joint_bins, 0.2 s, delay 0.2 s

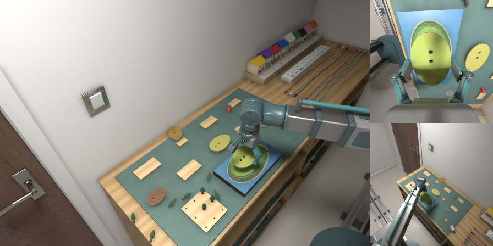R joints -29 92 63 62 -1 -92 -61, 561 284 941, 0 -1 -100, 100 0 0, 85. Torso joints 659. Base. Camera 247 843 1696, 56 -48 -68, -69 -72 -7

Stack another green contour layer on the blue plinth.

128 122 128 128 128 134 128 196 128 128 128 128
